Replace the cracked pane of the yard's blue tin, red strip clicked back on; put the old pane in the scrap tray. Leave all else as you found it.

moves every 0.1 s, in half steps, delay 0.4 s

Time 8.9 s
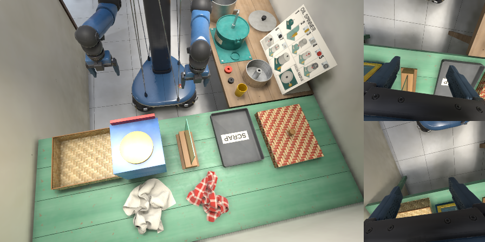C569 R420698387500600500599500512094e424664463 L522698374500600500599500512094e529658451

hold
B503499496
B509496487
B517491476
B523488467
B526487463
B524487465
B519490473
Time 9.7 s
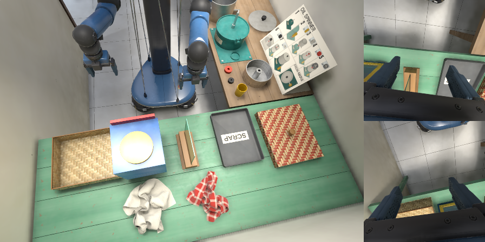C569 R417697387500600499600500509094e423664462 L518697371500600499600501509094e527658449

B511494484
hold
hold
hold
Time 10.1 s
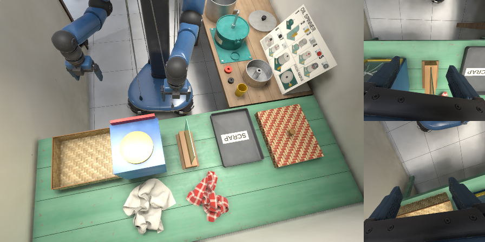C569 R399698381500600500600500498094e415664457 L498698354500600500600500498094e517658432

hold
hold
hold
hold
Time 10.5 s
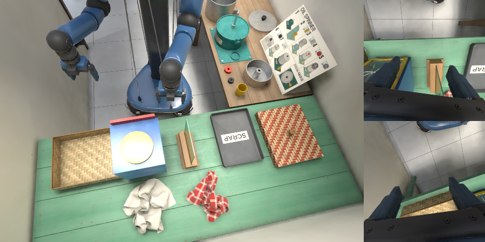C569 R397697382500600500600500497094e412664456 L496697353500600500600500496094e514658428

hold
hold
hold
R518500478496510492462 L488496500500488510462
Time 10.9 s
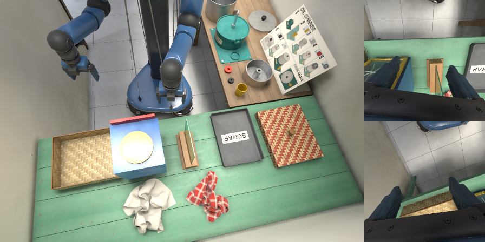C569 R397698381500600500600500497094e413664456 L495698352500600500600500496094e514658429

R534502454494522484500 L474492496500474518500
R540498448496526482500 L470488494502470520500
R542494450496526480500 L472486494504470522500
R542490454496524480500 L474484496504470522500
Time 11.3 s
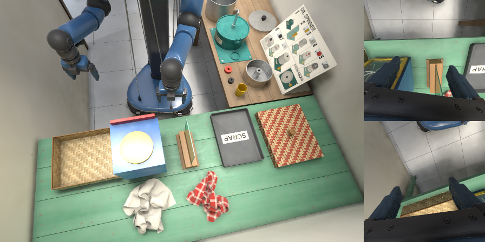C569 R398698381501600499600499495094e412664456 L495697353499600500600501498094e514658428

R542488458498524480500 L476482500506470522500
R542486458500526480500 L476478500508470522500
R540482458502524480500 L478478498508470520500
R540480460504524480500 L478478496510472520500
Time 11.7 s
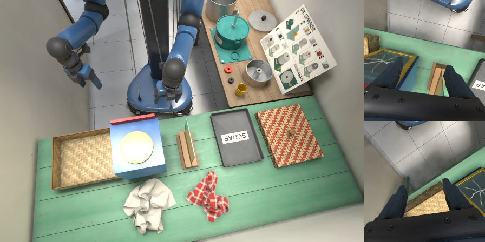C569 R407697370514599495596485476064e412663449 L489695352483599500596517521076e515658428

R538480460506524480500 L480478496512472520500
R538476460508524480500 L482476496514470518500
R538474462510524482500 L484474494516472518500
R538474464510522482500 L484474494516472518500
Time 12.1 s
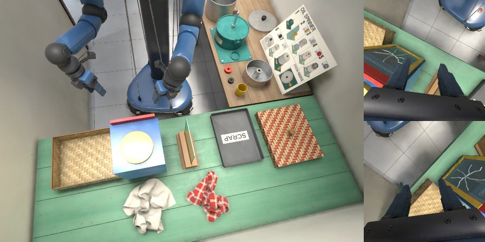C569 R416694360528596491586471459056e411662442 L484690352467595500585529544056e516658427

R538472464512522482500 L486476492516472518500
R534470466516522482500 L488476490516472516500
R532470466516520482500 L490476486516472516500
R532472466518520484500 L490478484518472516500
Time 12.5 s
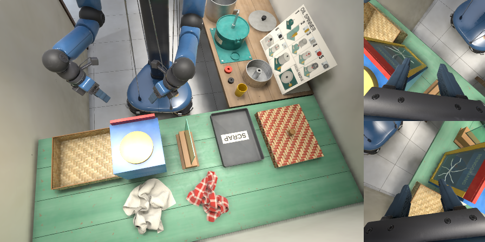C569 R424689351540591492572463441056e410659433 L479685350454589502568534564056e517657425

R532474468520520486500 L492478482518472516500
R530474468520518486500 L494480480518472514500
R528474468522518486500 L494480478518470514500
R526476470522518488500 L494482474516470516500
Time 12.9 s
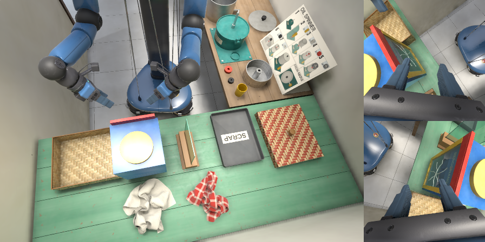C569 R432682343551586495556462426056e410655424 L477680348443582501548532582056e518656423

R526478470522518488500 L496484474516472516500
R524480472524518490500 L496484472518472514500
R524480472526516490500 L496484470518472514500
R524482474524514490500 L498486468516472514500
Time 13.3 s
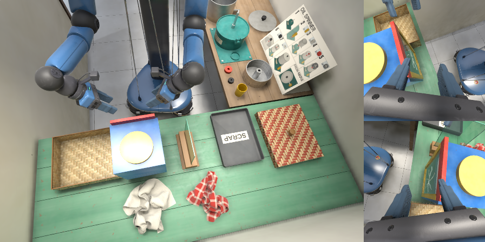C569 R439677336559580501541471413056e410649414 L475675343434575499525523594056e519655420

R522486476524514492500 L500486466516472514500
R518490480522514494500 L502488470514474514500
R514490484518512494500 L502492476512478512500
R508494492 L500496488
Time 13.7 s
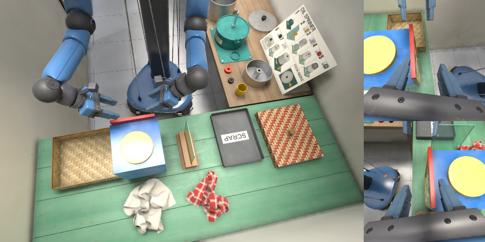C569 R444672330566574508527486405056e410642405 L474672336427568493501511599056e520653418

R502498498502502500500 L500496498502496502500
L500498502
hold
hold
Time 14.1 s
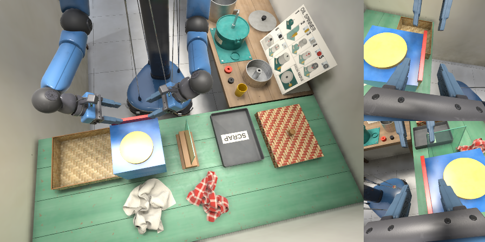C569 R448670325571569513518500402056e411635398 L475670330422562486483500599056e521653416

L500500500
R512512502500500500475 L494518498500500500483
R534534508500498500500 L480548498
R546552510 L472570496
R542564510 L472576496
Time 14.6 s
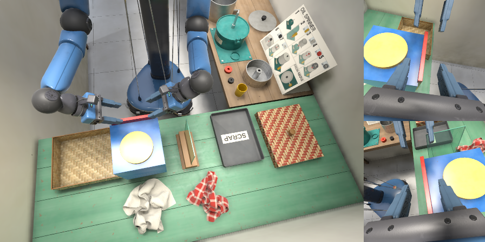C569 R448670325571570513517500402056e411635398 L475670330422561486482500598056e521652416

R530558506 L478562496
R518538504 L484540498
R508518502 L492520498
hold
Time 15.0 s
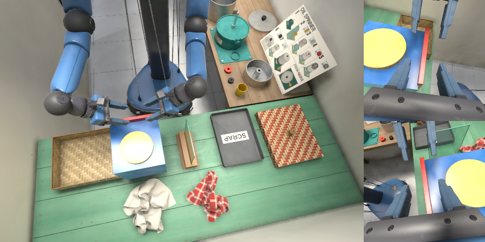C569 R454677326571570513519500402056e414636398 L471679329422561486482499598046e520653417

hold
R500498502500500500469
hold
hold
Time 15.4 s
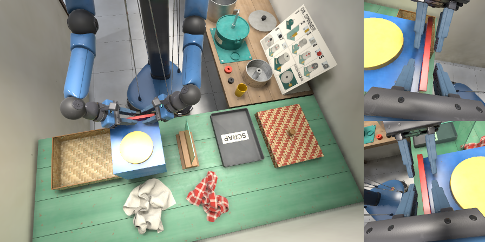C569 R459686327571570513518500402031e416636399 L467689329422561486482499598039e519653417

hold
hold
hold
hold
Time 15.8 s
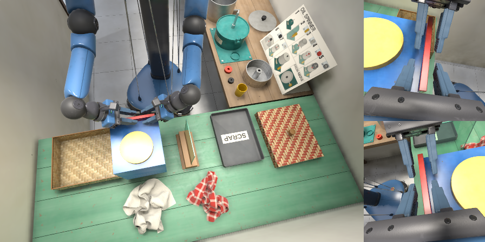C569 R459686328571570513518500402024e416636399 L467689329422561486482500598039e519653417

hold
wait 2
L498498502
hold
hold
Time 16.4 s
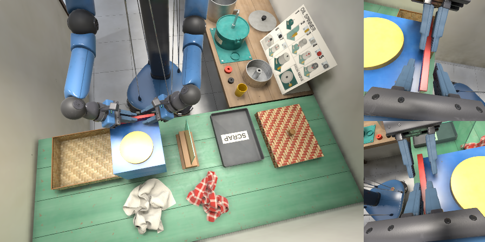C569 R459686327571570513518500402011e416636399 L467689328422561486482500598039e519653417

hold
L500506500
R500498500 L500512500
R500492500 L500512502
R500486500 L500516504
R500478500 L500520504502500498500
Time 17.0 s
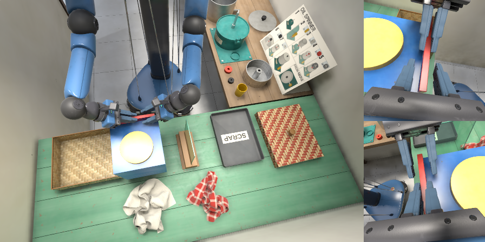C569 R459686327571570513518500402011e416636399 L467689329422561486482500598039e519653417

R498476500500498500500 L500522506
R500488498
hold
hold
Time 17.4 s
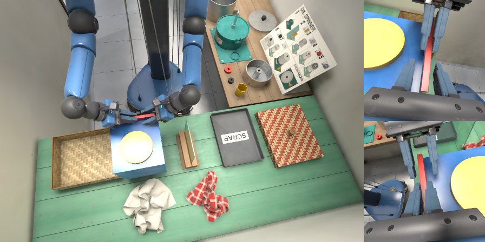C569 R459686327571569513518500402011e416637399 L467689328422561485482501598039e519653417

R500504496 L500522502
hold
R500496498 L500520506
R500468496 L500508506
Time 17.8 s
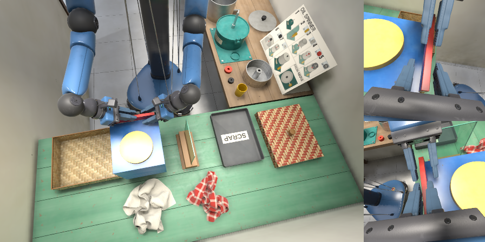C569 R459682328571569513519500402011e416636399 L467689329422560484482502598039e519653417

R494440494 L500496506
R462442490 L498488502
R426458487 L496484500
R406474485 L482486498
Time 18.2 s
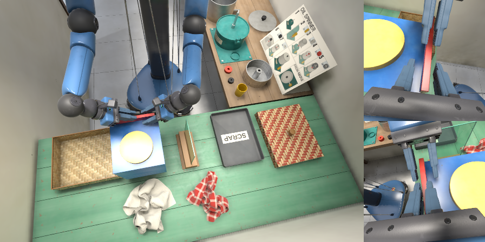C569 R459682328571569513519500402011e416636399 L467689328422560484482503598039e519653417

R400486485 L466490496500500500480
R398494483 L460494494
R402492477498500502500 L462498494
R412476467490500504500 L464502492
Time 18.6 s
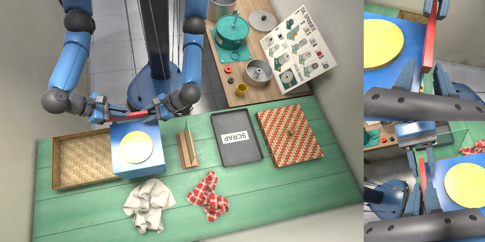C569 R453672326570570513519500402011e412635398 L467688329422561486482500598039e519653417

R420458457482500506500 L466504492500500500481
R424450455480500506500 L480502498
R426448455480500506500
R432450457482500506500 L500498502
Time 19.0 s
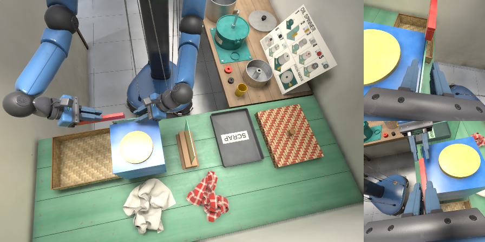C569 R428668321571569513519500402011e401627392 L459686328422562486482500598019e516652415

R440458462484500506500
R466476480490500504500
R490492494
hold
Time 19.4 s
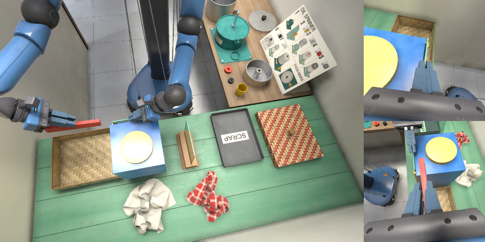C569 R411658311568573503519487403011e392614387 L454687327423562486482500598002e514651414

hold
L500478500
R500500502 L500452500
L500424500
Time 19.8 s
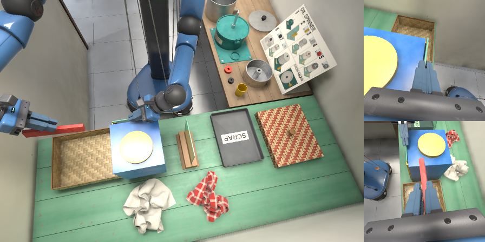C569 R402653306566575498520480404011e388605384 L454687327423562486482500598002e514651414

L500404502
L500394502
L500392502
L500392500
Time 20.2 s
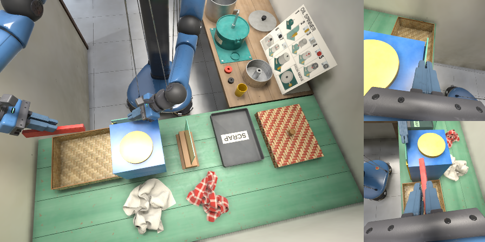C569 R402653306566575498520480404011e388605384 L454682327423562486482500598002e514651414

L500394500
L500396500
L500400500
L498414500
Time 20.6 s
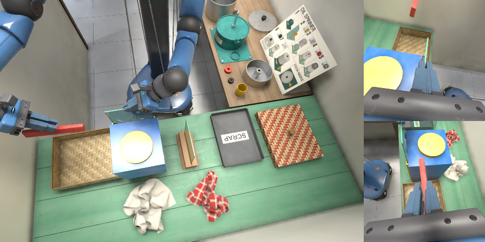C569 R402653306566575498520480404011e388605384 L454660327423562486482500598002e513648410

L500428500498500500500
L510446494490504496500
L522460486482508492500
L530470478476510488500
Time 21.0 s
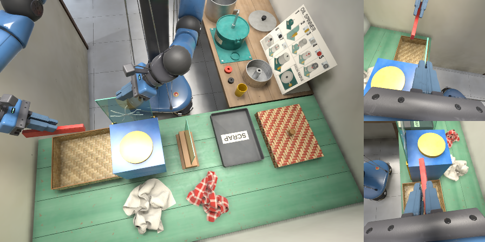C569 R402653306566575498520480404011e388605384 L454637327423562486482500598002e512642402

L536478474472510484500
L540486476470512482500
L540492478472512480500
L540498476474512478500
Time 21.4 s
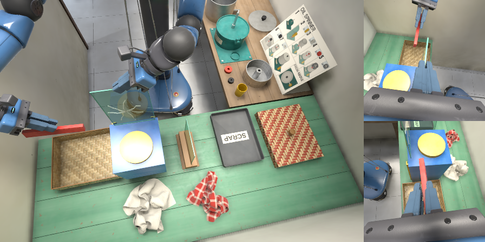C569 R402653306566575498520480404011e388605384 L456624325424563484485508599002e511637397

L542506476476512476500
L544512480478514474500
L544516480478514472500
L546520480480514472500
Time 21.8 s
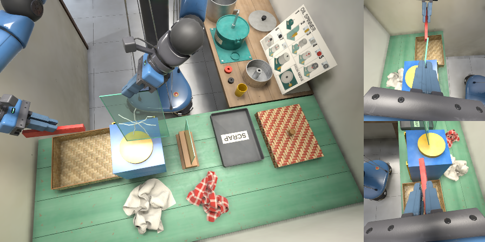C569 R402653306566575498520480404011e388605384 L465621319432569475497531595002e513633393

L548524482484514472500
L550530484486514470500
L550536486486514468500
L550538490488516468500
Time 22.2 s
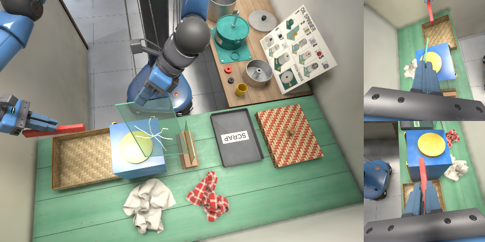C569 R402653306566575498520480404011e388605384 L474624314443576469514546588002e514632392

L550540492490516468500
L552546494492516468500
L554548496496516468500
L556548500498516468500
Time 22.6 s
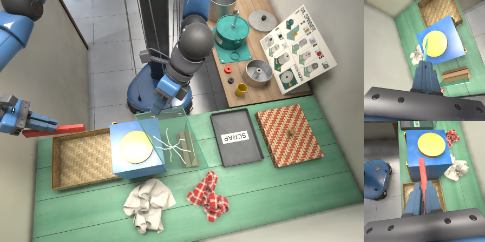C569 R402653306566575498520480404011e388605384 L485631310458584465535550579002e516632392

L556548502498516466500
L556552506500516466500
L554550508500518468500
L556550510502518468500
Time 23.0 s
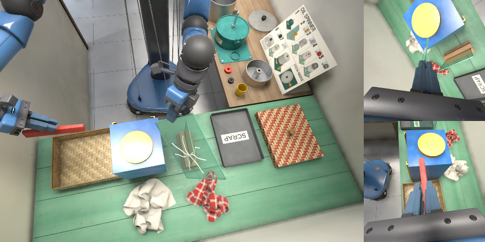C569 R402653306566575498520480404011e388605384 L497641308475590464556543571002e517635394

L556548512504516468500
L556548514506518468500
L556548516506518468500
L556544520508518468500
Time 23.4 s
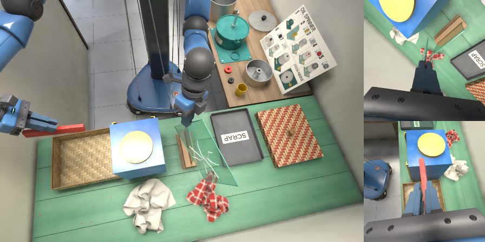C569 R402653306566575498520480404011e388605384 L510653309494594466574527562002e518638397

L556542522508518468500
L554542524510518470500
L554540524510518470500
L554536524510518470500
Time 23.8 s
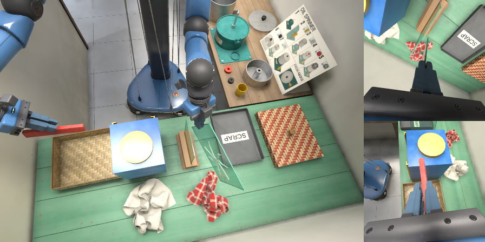C569 R402653306566575498520480404011e388605384 L522664311512595470586505551002e519642402

L554534524510518470500
L552532526512518470500
L550530528514518470500
L550528528514518470500
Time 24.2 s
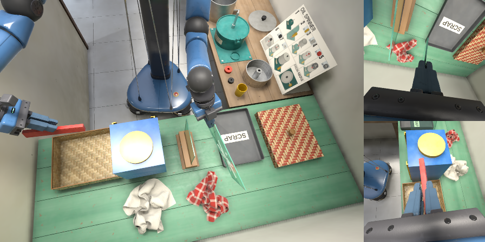C569 R402653306566575498520480404011e388605384 L535674316530592474591481538002e520647407

L544526528512516474500
L526514518508510484500
hold
hold
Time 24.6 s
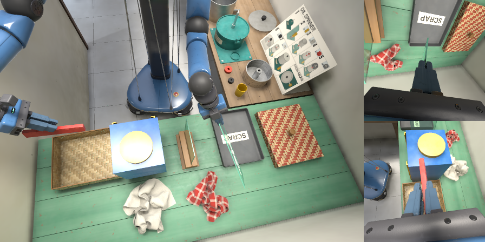C569 R402653306566575498520480404011e388605384 L547682322547585477588457521002e521651413

hold
L520508512504508488500
L540516524512516476500
L546520530514518472500
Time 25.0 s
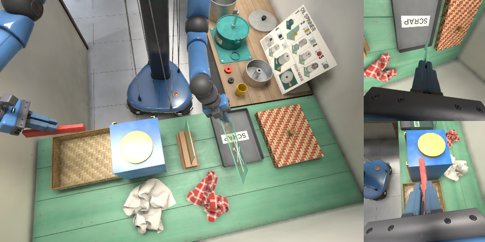C569 R402653306566575498520480404011e388605384 L553685325556580479583445511002e521653417

L544516528516520472500
L542514528516520474500
L540512526516518474500
L538512526516518472500
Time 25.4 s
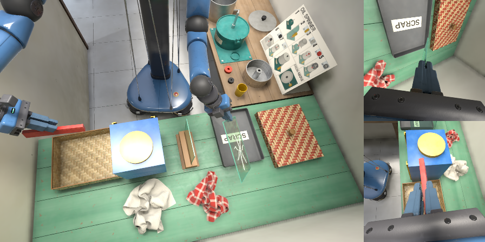C569 R402653306566575498520480404011e388605384 L558688328563575479576436501002e522654419

L536510526518518474500
L534508526518518474500
L532506524518520474500
L530506524518520474500
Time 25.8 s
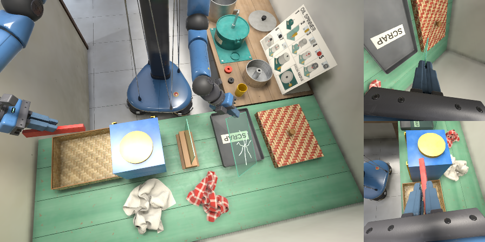C569 R402653306566575498520480404011e388605384 L568692334574563478560423481002e523658427

L530506524516520474500
L528504522516520476500
L524504520518520476500
L518506516514516480500
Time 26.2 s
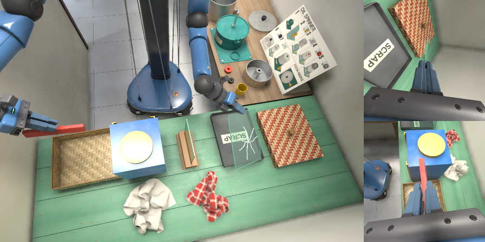C569 R402653306566575498520480404011e388605384 L576694339582551474540417462002e523660434

L514508512510512484500
L506504506
L500502502500502498500
hold
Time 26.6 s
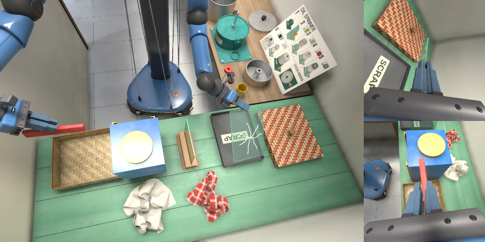C569 R402653306566575498520480404011e388605384 L582695344586540467517418446002e524662442

hold
L496540500
L492580500
L494594494
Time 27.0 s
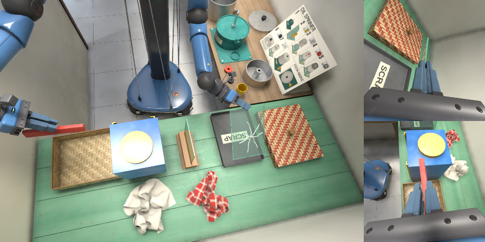C569 R402653306566575498520480404011e388605384 L583697345586536465511419442002e524663444

L500588486500502500500
L502560484
L502530486500500502540
L500510494500500502540
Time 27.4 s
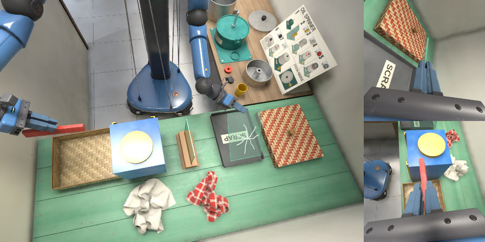C569 R402653306566575498520480404011e388605384 L582708345587536465510419443002e524663442

L500500500500500502540
L500498502500500500540
L500498500500500500540
L500498500500500500527
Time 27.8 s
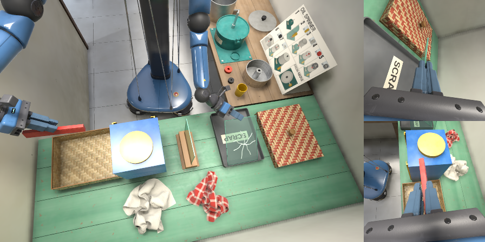C569 R402653306566575498520480404011e388605384 L582720341586536465510419442002e525660432

hold
L500500500
hold
hold
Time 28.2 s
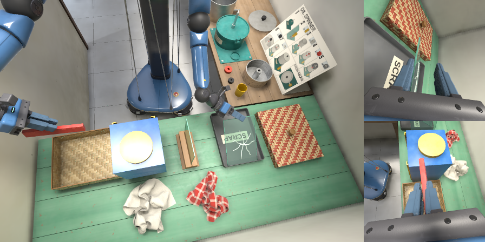C569 R402652306566575498520480404011e388605384 L582720341586536465511419442042e525660432

L500502502500500502500
L500526512498502514500
L502552522496504528500
L502564524496504534500
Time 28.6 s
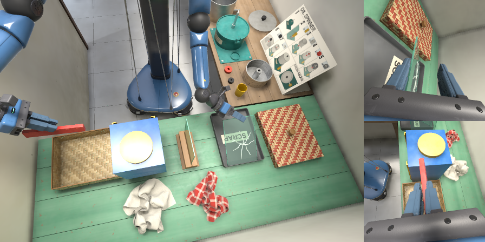C569 R402653306566575498520480404011e388605384 L582720341586536465511419442056e525660432

L502562520496504534500
L502560516498504536500
L500556512498504536500
L500552510498504534500
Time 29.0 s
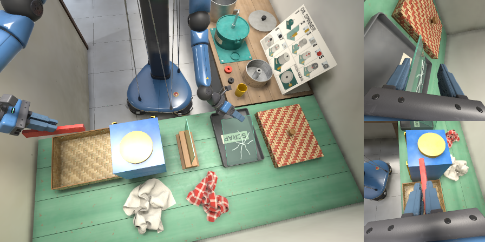C569 R402653306566575498520480404011e388605384 L583727344580548463521420443056e526661435

L500550508498502534500
L500542504496502534500
L500532502496504532500
L500516502498502520500
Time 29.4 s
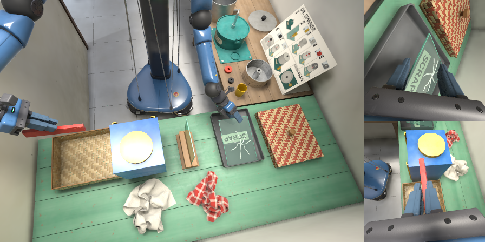C569 R402653306566575498520480404011e388605384 L583741348563566460540428444056e528661438

L500504500
L498500500500500502500
hold
hold
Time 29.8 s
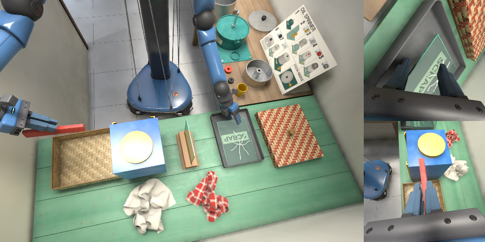C569 R402653306566575498520480404011e388605384 L583749348545578457555438444056e531661437

L494500508
L486496516
L482480518
L480460520
